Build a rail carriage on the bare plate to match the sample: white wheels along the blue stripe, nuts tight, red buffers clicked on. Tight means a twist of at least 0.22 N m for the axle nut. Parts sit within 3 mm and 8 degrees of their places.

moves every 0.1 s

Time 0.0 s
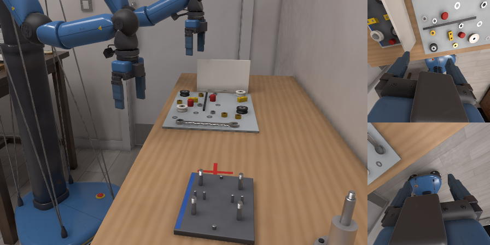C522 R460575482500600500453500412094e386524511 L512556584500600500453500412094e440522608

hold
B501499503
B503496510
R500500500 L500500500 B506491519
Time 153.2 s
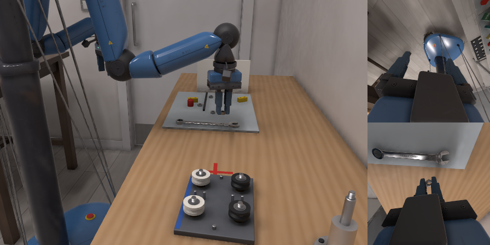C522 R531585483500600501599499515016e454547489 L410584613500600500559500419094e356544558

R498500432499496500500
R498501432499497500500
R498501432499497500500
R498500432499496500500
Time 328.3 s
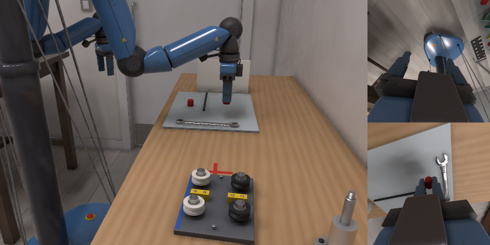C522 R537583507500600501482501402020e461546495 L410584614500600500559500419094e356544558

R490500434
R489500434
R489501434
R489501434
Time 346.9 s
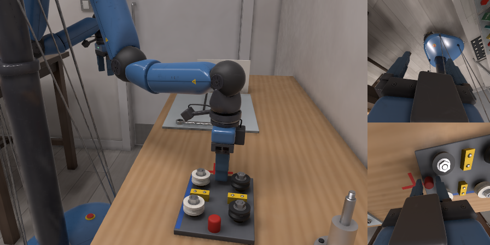C522 R524597416500600500482500402035e464542468 L410584613500600500559500419094e356544558

R500490501
R500483500
R498478502500500500540
R489478517500500500540
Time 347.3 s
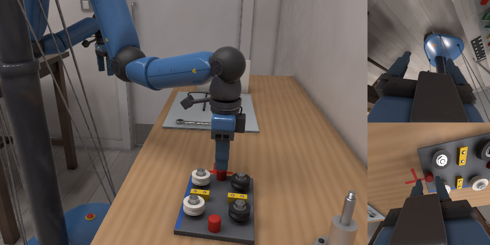C522 R523589417500600500482500402035e464542468 L410584613500600500559500419094e356544558

R480482533500500500540
R474490543500500500540
R471497547501500500540
R474500543501500500532
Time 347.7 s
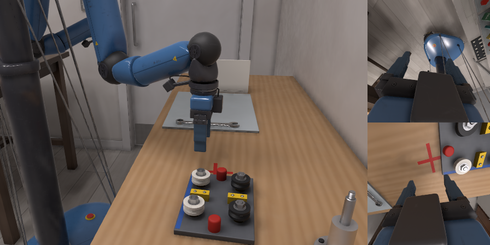C522 R511585436500600500482500402075e451547480 L410584614500600500559500419094e356544558

R479500535
R485501525
R490501515
R495501507
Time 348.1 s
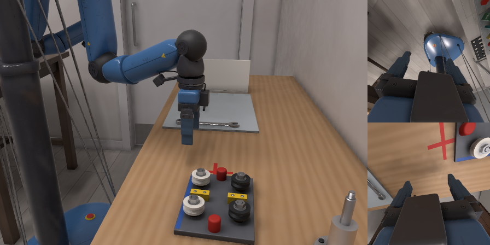C522 R505585445500600500482500402094e442549488 L410584613500600500559500419094e356544558

R499500502
hold
hold
hold
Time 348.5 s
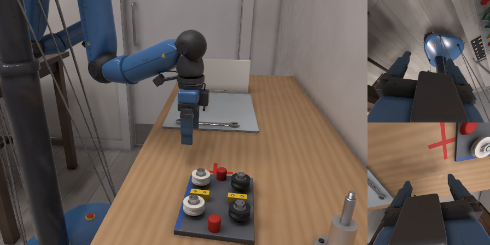C522 R505585445500600500482500402094e441549488 L410584613500600500559500419094e356544558

hold
hold
hold
hold
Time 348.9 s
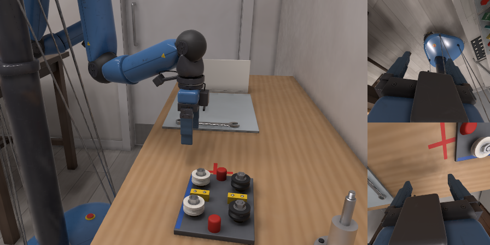C522 R505585445500600500482500402094e441549488 L410584613500600500559500419094e356544558

done
